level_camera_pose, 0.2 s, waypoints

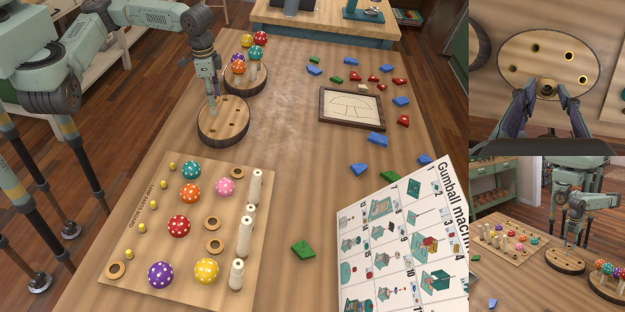R -44 582 847, 17 99 -1, -4 -1 -100, 40. Base. Camera 689, 3 71 70, 100 -5 0
R489645462517599499496499400040 B500500500

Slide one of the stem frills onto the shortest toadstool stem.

R490646462515599499496500400032
